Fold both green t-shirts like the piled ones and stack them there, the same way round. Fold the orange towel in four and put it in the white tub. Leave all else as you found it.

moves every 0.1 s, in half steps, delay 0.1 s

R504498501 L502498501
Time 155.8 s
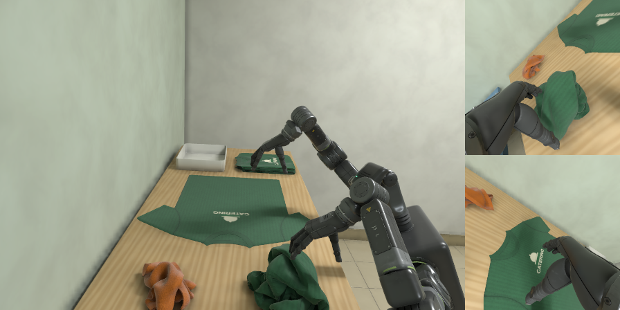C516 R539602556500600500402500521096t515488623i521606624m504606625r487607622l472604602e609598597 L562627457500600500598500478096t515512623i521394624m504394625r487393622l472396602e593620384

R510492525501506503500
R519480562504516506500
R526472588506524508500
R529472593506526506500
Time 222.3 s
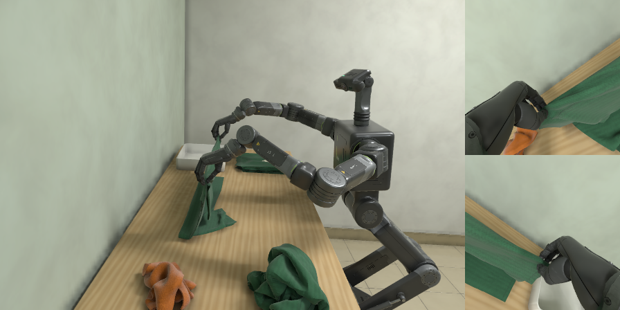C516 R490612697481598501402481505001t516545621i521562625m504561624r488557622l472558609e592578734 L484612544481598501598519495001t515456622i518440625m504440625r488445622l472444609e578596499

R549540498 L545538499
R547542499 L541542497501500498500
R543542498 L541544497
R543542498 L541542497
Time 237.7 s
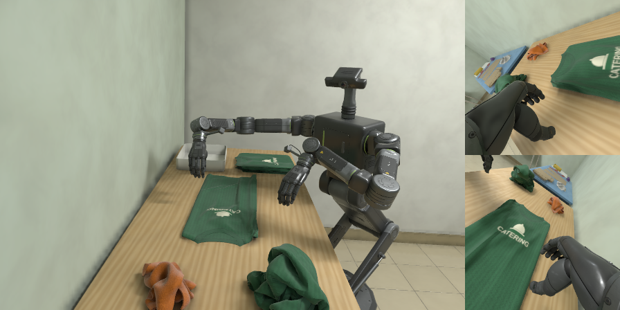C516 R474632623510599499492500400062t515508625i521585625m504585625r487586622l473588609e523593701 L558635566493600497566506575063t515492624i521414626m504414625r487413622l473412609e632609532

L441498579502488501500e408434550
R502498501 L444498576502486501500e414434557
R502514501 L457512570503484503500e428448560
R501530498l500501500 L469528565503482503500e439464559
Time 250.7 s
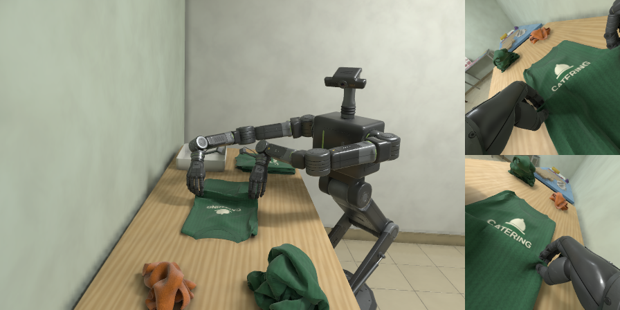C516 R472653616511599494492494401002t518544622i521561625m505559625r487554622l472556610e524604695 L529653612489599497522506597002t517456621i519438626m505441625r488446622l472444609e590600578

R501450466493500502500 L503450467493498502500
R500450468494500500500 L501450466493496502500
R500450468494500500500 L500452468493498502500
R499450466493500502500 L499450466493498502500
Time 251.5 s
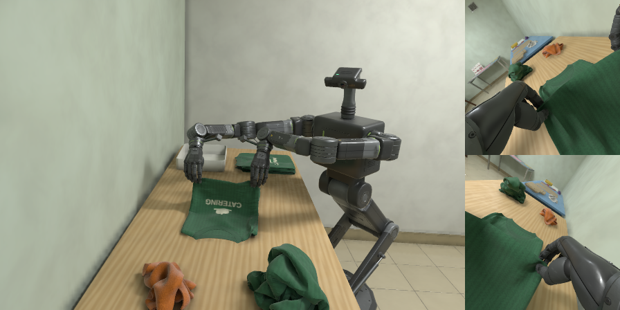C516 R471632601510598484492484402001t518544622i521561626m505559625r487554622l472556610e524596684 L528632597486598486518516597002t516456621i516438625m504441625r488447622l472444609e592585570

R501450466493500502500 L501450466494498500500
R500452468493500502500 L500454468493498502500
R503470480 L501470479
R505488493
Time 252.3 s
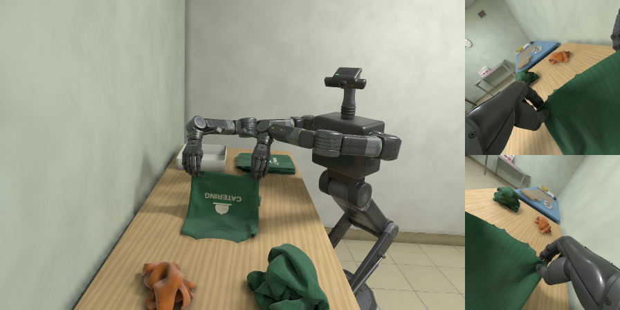C516 R470622594509597478491479403001t518544622i521561626m505560625r487554622l472556610e525590675 L528622590486597481517521596002t516456621i516438625m504441625r488446622l472444609e594578567

hold
hold
hold
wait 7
R503476497496500501500 L504476495496500501500
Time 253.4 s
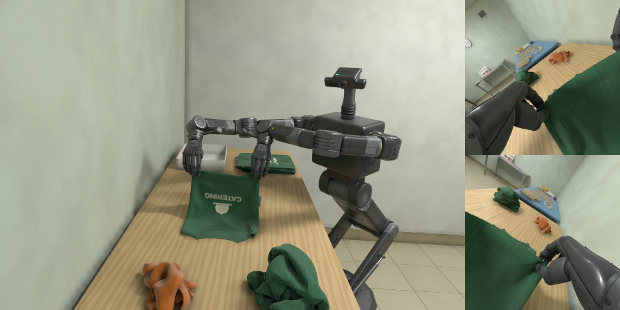C516 R470622594509597478491479403001t518544622i521561626m505560625r487554622l472556610e525590676 L528622589486597481517521596002t516456621i516438625m504441625r488446622l472444609e594578567

R503454492491500501500 L503454491491500501500
R503442491489500502500 L503444491489500502500e503460510
R505444491489500502500 L503446491489500502500e504452512
R505446491489500500500 L503446491489500502500e505448515
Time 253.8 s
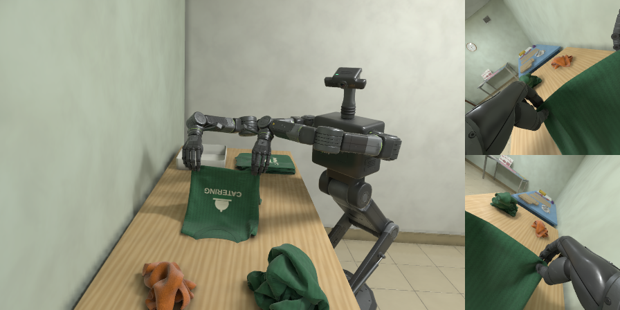C516 R470615592508596474492474404001t518544622i521561626m505560625r487554622l472556610e525588676 L528615588486596476517526595002t516456621i516438625m504441625r488446622l472444609e595573568

R505446493489500500500 L503446491489500502500e506458513
R503442491487500502500 L503444491489500502500e509458512
R505448491487500500500 L504448489489500502500e509462512
R505448491489500500500 L503446491489498502500e507464515
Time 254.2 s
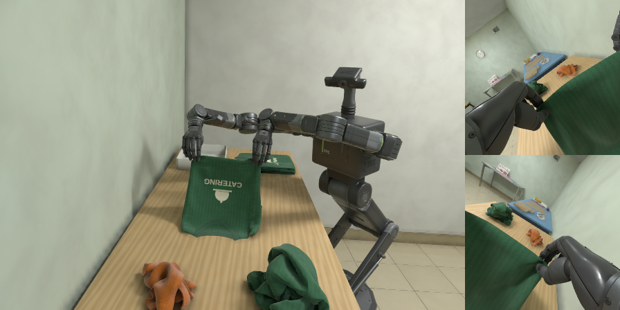C516 R470604590508594465492466406001t518544622i521561626m505560625r487554622l472556610e525584675 L528604586484594468517534593001t516456621i516438625m504441625r488446622l472444609e597563570

R505446491489500500500 L503446491489500502500e508466513
R504442495490500503500 L503442492490502503500e508466513
R504442501491502501500 L504442495492502504500e511468510
R505442504493502502500 L505442498493502502500e511470510
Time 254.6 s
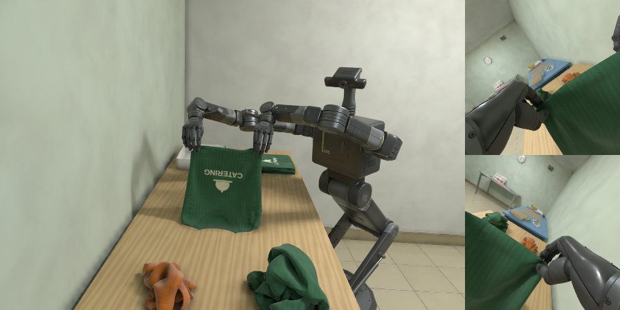C516 R470593588507591458492459409001t518544622i521561626m505560625r487554622l472556610e526580674 L527593584483591461516541590001t517456621i516438626m504441626r488446622l472444609e599555572

R504440506493504502500m500488495 L503442499493502502500e507472515
R505442504493504502500 L503442499493502502500
R505444504494502500500 L503444499493502502500
R506442502494502500500r500499500l501499500 L503442497493502502500
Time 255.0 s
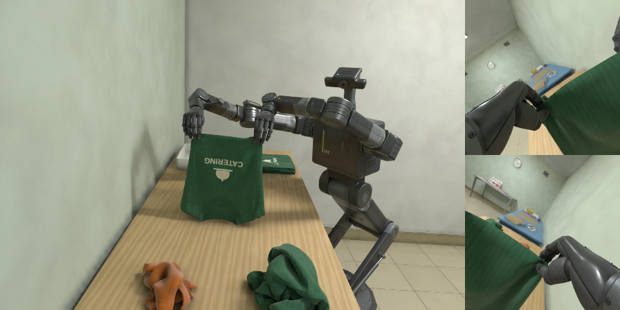C516 R470581589506588453490454412001t518544622i521562626m504559625r487554622l472556610e526575675 L527581583481588457517546587001t517456621i516438626m504441626r488446622l472444609e601549574

R506442502493504502500t502529484 L504444495493502502500
R504454506496508501500 L501454490495506502500
R505466510497514501500 L498466482497512501500
R504474512500516500500i498476490e491498544 L495474477500514500500
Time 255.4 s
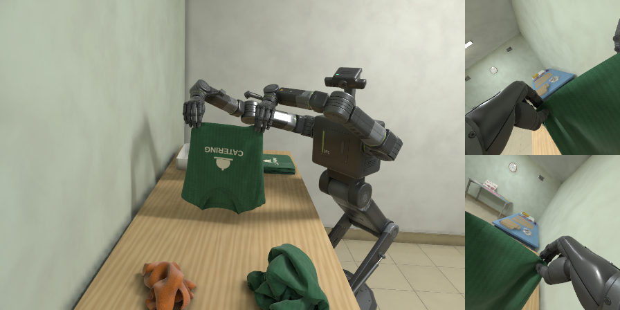C516 R470570590504586450488450414001t518545622i521562626m504560626r487553622l473555610e527570675 L527570582479586454519550585001t517456621i516438626m504441626r488447622l472444609e604545576

R504476512500516500500 L495476477500514500500
R503472510500516500500 L495474477499514502500
R505472510500516500500t504529483 L495474477499514502500
R505472510500518500500 L496474475500516500500e520488479
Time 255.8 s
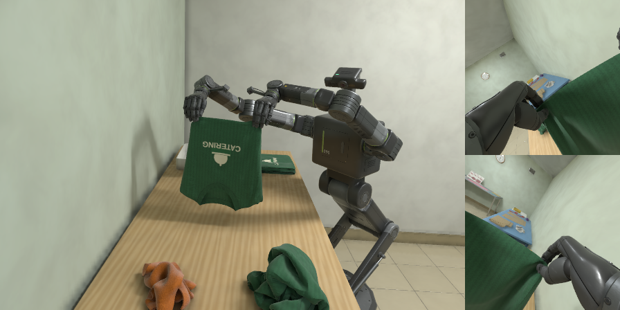C516 R470565592498586449478450416001t516545622i515562625m504559626r487553622l473555610e526570683 L525565577474586456527550582001t517456621i516438626m504441626r488447622l472444609e607543571

R503476510500518500500 L495474477500516500500
R503480510500518500500 L493480478500514500500
R504488508500516500500 L489490477502514501500
R504492508502516501500 L487494476502514501500
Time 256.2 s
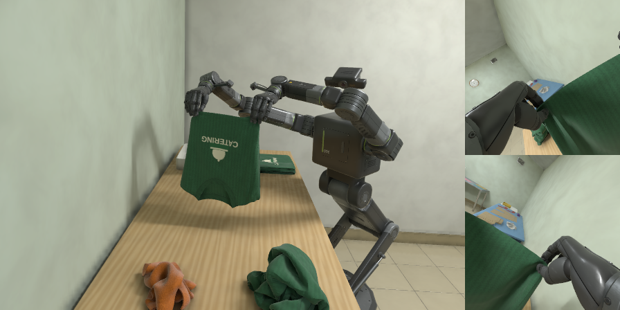C516 R470561594492586450467450420001t516545622i516562626m504559626r487553622l473555609e526568689 L523560573470586459537550578001t517455621i516438626m504441626r488447622l472444609e611541566

R502492505503516499500 L485492476502514501500
R504492508503518499500 L487492476503514499500
R504492508502518501500 L487492476503514499500l500501500
R506492508502518501500 L486492478502514501500
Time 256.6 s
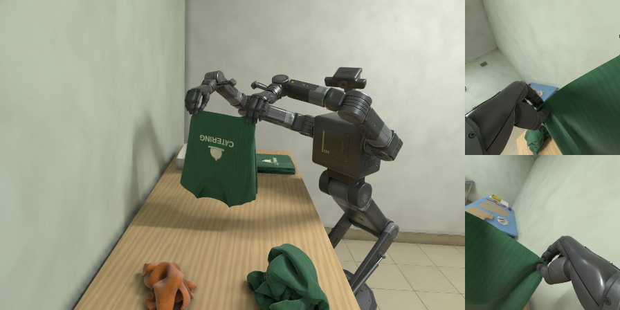C516 R469560596486587453457452424001t516545622i516562626m504559626r487553622l473555609e526566693 L519560568466587464545549575001t517455621i516438626m504441626r488447622l472444609e613543562

R504492508501516498500 L486492478500514500500
R504492508501516498500 L487494476500514500500
R504492506503518499500 L485494476503514499500
R505492504502518501500 L485494478503514499500
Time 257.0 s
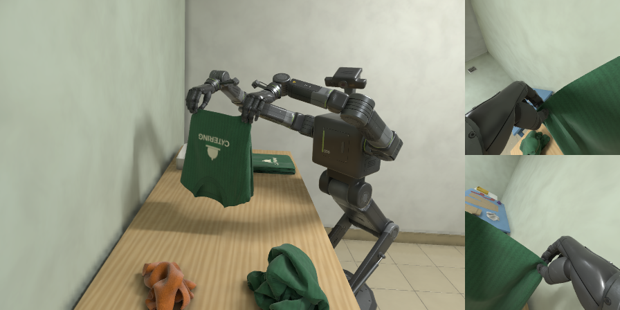C516 R469559597482587455449453428001t516545622i516562626m504559626r487553622l473555609e526564696 L516559564464587467552548571001t518455621i516438626m504441625r488447622l472445609e614545558

R507496505502516501500 L485496482502516501500
R506496506503516499500 L484498484502516501500
R506496506503516499500 L483498481503516499500e503508491
R508498503503516499500e506482500 L481496481501516498500
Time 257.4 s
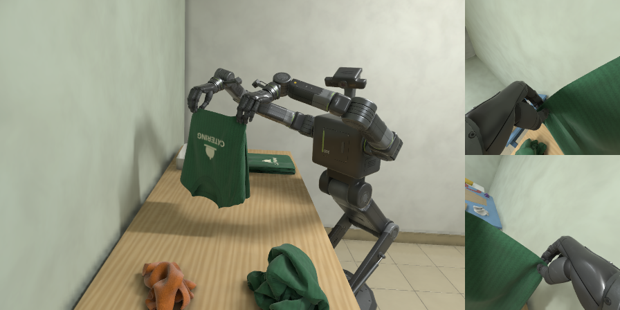C516 R469558599476588459439454436001t515545622i516561626m504559626r487553622l473555609e527562697 L511558560461588474561546565001t518455621i516438626m504441625r488447622l472445609e615547555

R507498505501516498500 L483496481500518500500
R508494503501516498500 L483498481502518501500
R507496505501518498500 L483498481502516501500
R508498503503518499500 L483496481503516499500
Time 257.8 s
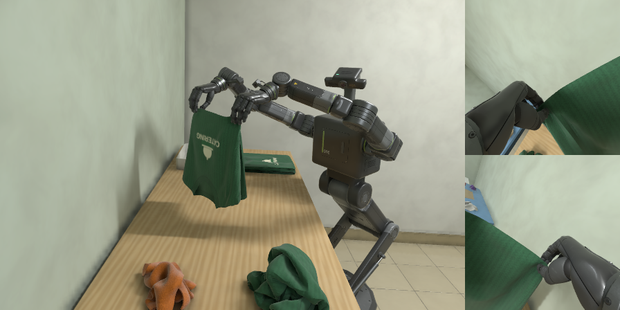C516 R470558600473589463431455443001t515545622i516561626m504559626r487553622l473555610e528559698 L506558556459589479569545557001t518455621i516438626m504441625r488447622l472445609e615549553

R507498505502516501500 L485496482501516498500
L491498488500510500500
R504496501500504500500
Rm501488494
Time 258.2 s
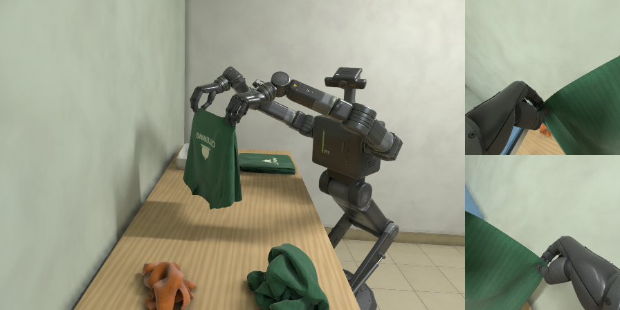C516 R470559601470589467426456450001t515545622i516561626m504559626r487553622l473555610e529557698 L502559553458590484575544550000t518455621i516438625m504441625r488447622l472445609e614552552

hold
R504496499
hold
hold
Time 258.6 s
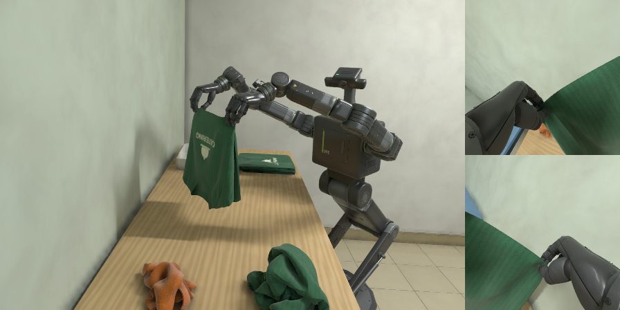C516 R470558601470589467425456450001t515545622i516561626m504560626r487553622l473555609e529557698 L502558553458589484575544550000t518455621i516438625m504441625r488447622l472445609e614552552

R505496498 L504496499
hold
hold
hold
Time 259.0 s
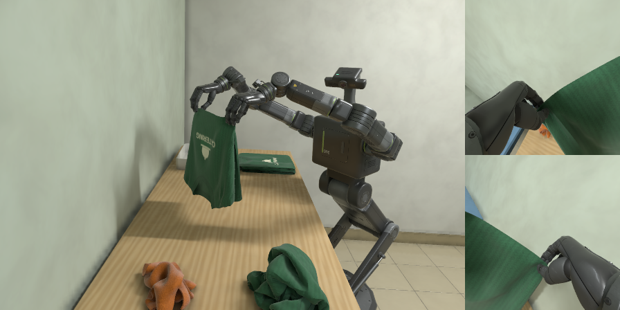C516 R470558601470589467425456450001t515545622i516561626m504560626r487553622l473555609e529557697 L502558553458589484575544550000t518455621i516438625m504441625r488447622l472445609e614552552

hold
hold
B498498497
B493493490
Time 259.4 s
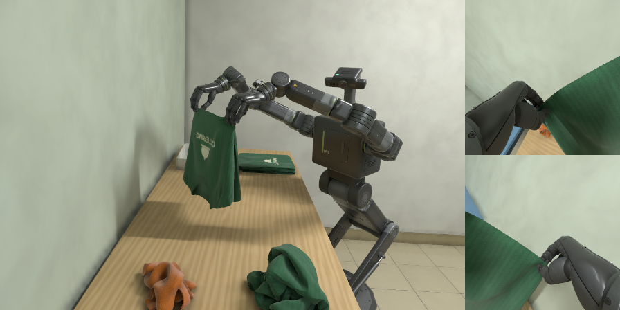C516 R470558601470589467425456450001t515545622i516561626m504560626r487553622l473555609e529557697 L502558553458589484575544550000t518455621i516438625m504441625r488447622l472445609e614552552

R505496504 L506496502 B485486480
B477479470
B470473461
B464468453
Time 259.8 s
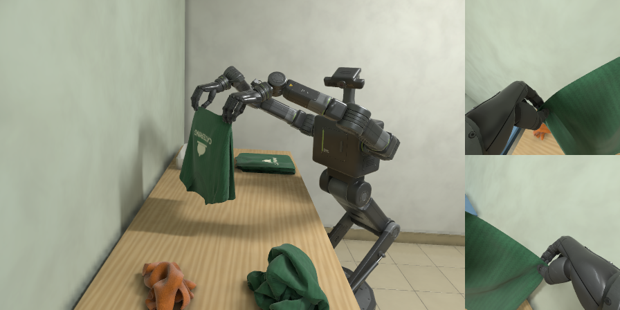C516 R470559617468590469422457454001t515545622i516561626m504560626r487553622l473555609e534557712 L499559567457589487577544546000t519455621i516438625m504441625r488447622l472445609e611552561

B458464446
B454461441
B452459438
B450457436
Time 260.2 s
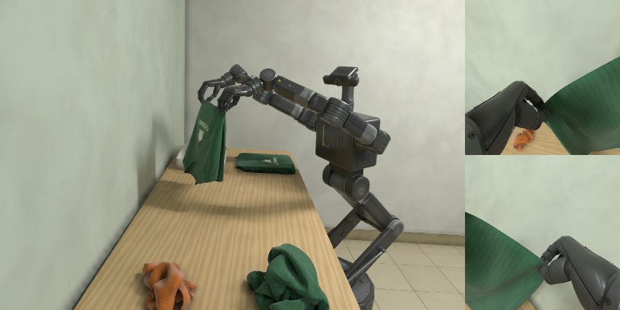C516 R473558669463589474416456468001t515545622i516561626m504560626r487553622l473555609e551557752 L494558616456589494584544533000t519455621i516438625m504442625r488447622l472445609e603552591

B450457435
B450457435
B452460439
B455462443
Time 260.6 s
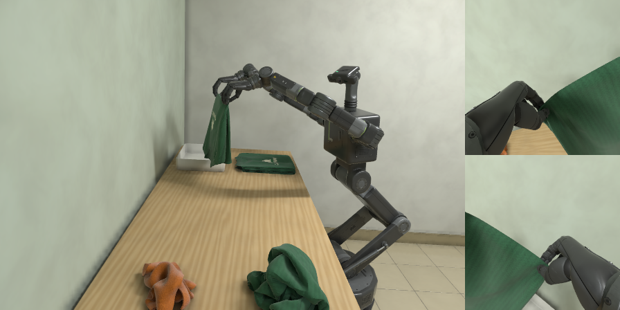C516 R488558731459589482411456485001t515545622i516561626m504560626r487553622l473555609e581557795 L498558675455589502588544515000t519455621i516439625m504442625r488447622l472445609e600552628

B461466448
B466470455
B472475463
B479481473
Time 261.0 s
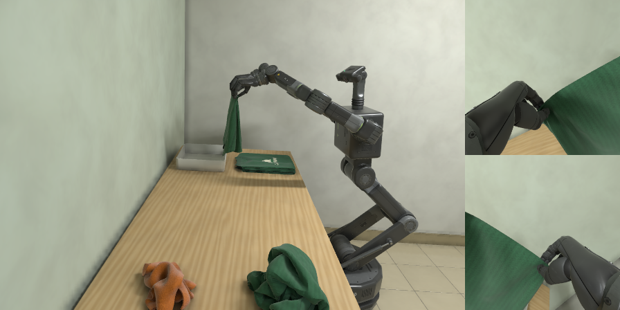C516 R510558778456589489410456500001t514545622i516561626m504560626r487553622l473555609e611557826 L511558720456589510590544501000t520455621i516439625m504442625r488447622l472445609e603552658

B487488482
B494494492
hold
hold
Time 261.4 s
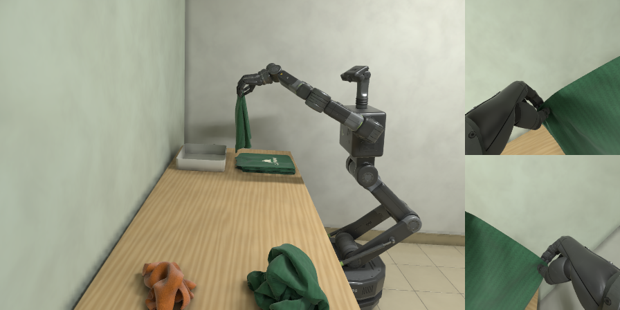C516 R520558794456589491410456505001t514545622i516561626m504560626r487553622l473555610e624557836 L517558737457589512590544496000t520455621i516439625m504442625r488447622l472445609e606552669

hold
hold
hold
hold
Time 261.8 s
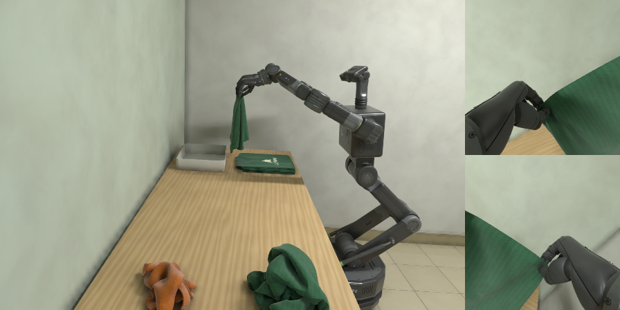C516 R519559793456589491410456505001t514545622i516561626m504560626r487553622l473555609e624557836 L516559735457589512590544496000t520455621i516439625m504442625r488447622l472445609e606552669

hold
hold
hold
hold
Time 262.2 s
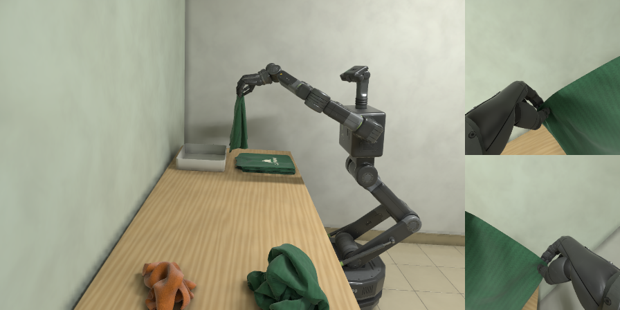C516 R519558793456589491410456505001t514545622i516561626m504560626r487553622l473555609e624557836 L517558736457589512590544496000t520455621i516439625m504442625r488447622l472445609e606552669

hold
hold
hold
hold
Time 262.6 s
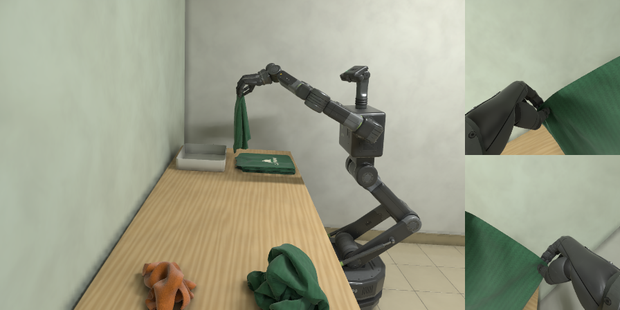C516 R519558793456589491410456505001t514545622i516561626m504560626r487553622l473555610e624557836 L517558736457589512590544496000t520455621i516439625m504442625r488447622l472445609e606552669

hold
hold
hold
hold
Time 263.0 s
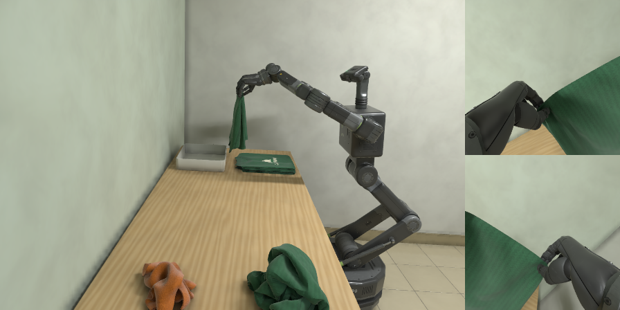C516 R519558793456589491410456505001t514545622i516561626m504560626r487553622l473555609e624557836 L517558736457589512590544496000t520455621i516439625m504442625r488447622l472445609e606552669

hold
hold
hold
L503498497
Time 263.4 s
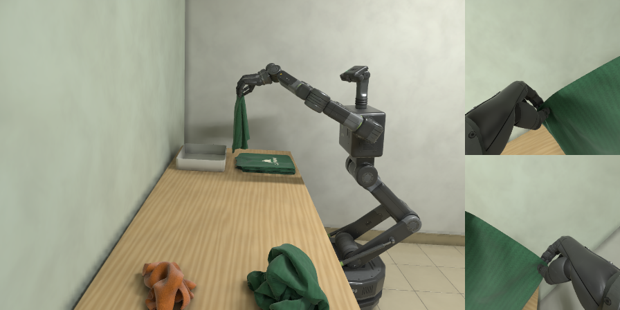C516 R519558793456589491410456505001t514545622i516561626m504560626r487553622l473555609e624557836 L517558736457589512590544496000t520455621i516439625m504442625r488447622l472445609e606552669

R503498499 L503500497
R503500499e500496500 Le500496500
Re502490501 Le500490500
Re504484501 L503498499e501486498
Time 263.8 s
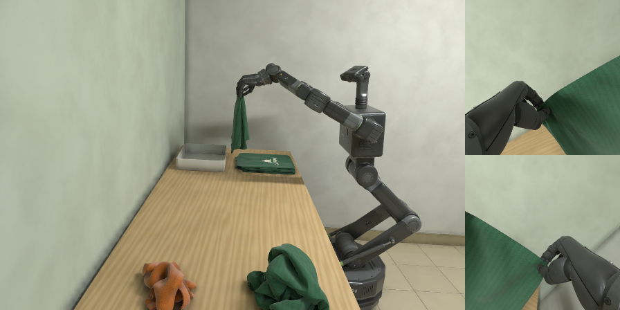C516 R519559793456589491410456505001t514545622i516561626m504560626r487553622l473555610e624557836 L517559736457589512590544496000t520455621i516439625m504442625r488447622l472445609e606552668

R503498497e503482503 Le501486498
Re503480503 Le501482496
Re503478503 Le501480496
Re505476504 Le501478496
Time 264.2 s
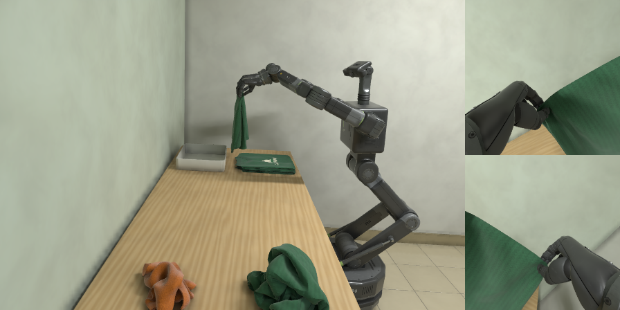C516 R519558793456589491410456505001t514545622i516561626m504560626r487553622l473555609e625553837 L517558736457589512590544496000t520455621i516439625m504442625r488447622l472445609e606548667

Re505474504 Le501478496
Re505474504 L503498497e501476496
Re503476503 Le501478496
Re503476503 Le499480496
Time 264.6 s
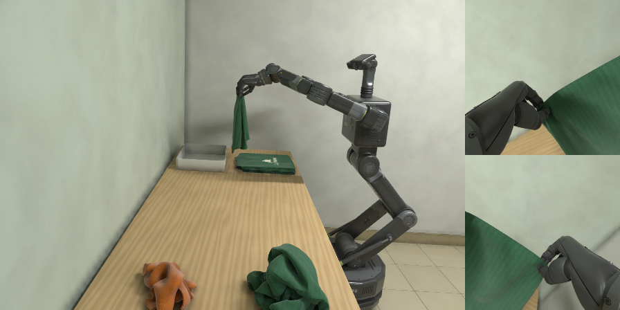C516 R519559793456589491410456505001t514545622i516561626m504560626r487553622l473555609e627547838 L517559736457589512590544496000t520455621i516439625m504442625r488447622l472445609e607543666

Re503476503 L503496497e499478497
R503496499e503474503 Le501476498
Re501478503 Le498480499
Re499484502 Le498484499
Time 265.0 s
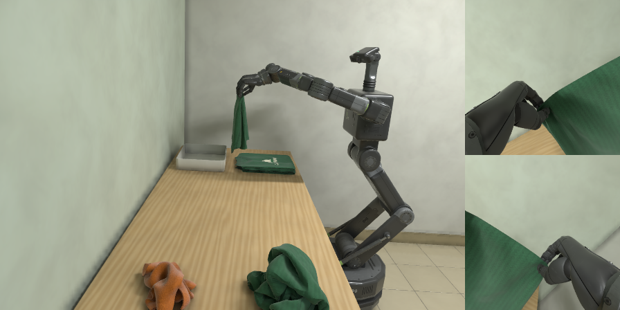C516 R519559793456589491410456505001t514545622i516561626m504560626r487553622l473555609e628542839 L517558736457589512590544496000t520455621i516439625m504442625r488447622l472445609e607538665

R503494497e500486500 L503494499e498486499
Re498490499 Le499492502
R503494497
hold
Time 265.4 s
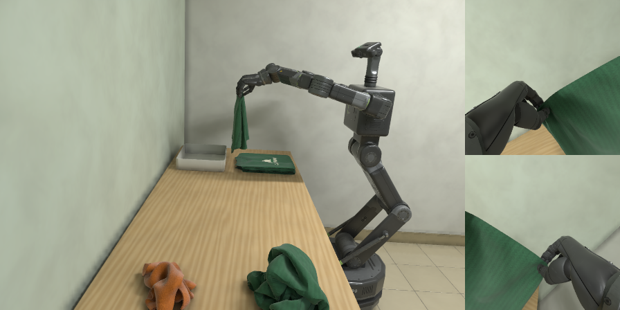C516 R519559793456589491410456505001t514545622i516561626m504560626r487553622l473555609e628539840 L517558736457589512590544496000t520455621i516439625m504442625r488447622l472445609e607535665

hold
hold
hold
hold
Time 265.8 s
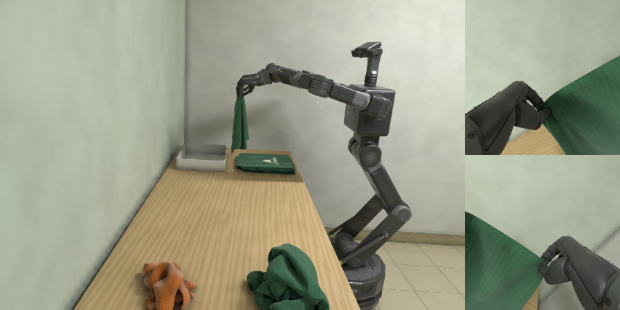C516 R519558793456589491410456505001t514545622i516561626m504560626r487553622l473555609e628539840 L517558736457589512590544496000t520455621i516439625m504442625r488447622l472445609e607534665

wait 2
R493510495 L493508495
R481522493501498503500 L482522491501498503500
R474530491501498504500 L476530490501498504500
R474528491 L475530491
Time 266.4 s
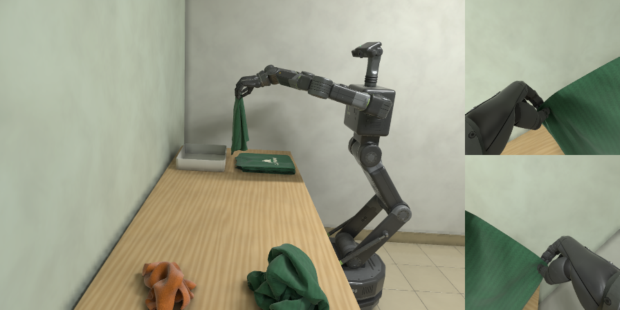C516 R516562793455589491411455504001t514545622i516561626m504560626r487553622l473555609e627540839 L514562735456589512589545497000t520455621i516439625m504442625r488447622l472445609e606536665

R475528491501500504500 L477528492501500504500
R481528493501498504500 L484528492
R499524496 L501524492
R518522496500500500500 L519522494500498500500
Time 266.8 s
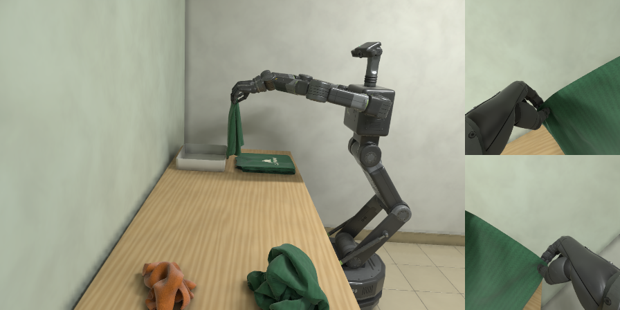C516 R511568792453588491412453503001t514545622i516561626m504560626r487553622l473555609e624544836 L509568734454588512588547497000t520455621i516439625m504442625r488447622l472445609e605541666

R529520497 L529522495501498498500e500502487
R530522498501500498500 L532522499
R530524498501500496500 L529522497499500497500
R529526497 L529526497
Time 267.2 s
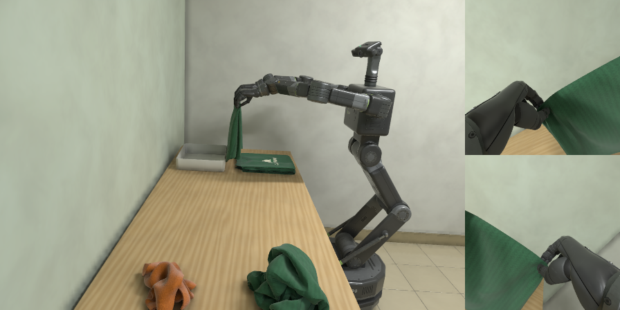C516 R516574791454588491411454503001t514545622i516561626m504560626r487553622l473555609e626546839 L515574734455588512589546497000t520455621i516439625m504442625r488447622l472445609e605542663

R527524497499500497500 L529524497501500498500
R529524497499500497500e512506515 L529524495501500496500
R533524497e512506515 L533526497
R537526498501500498500e512506515 L537528498499500497500
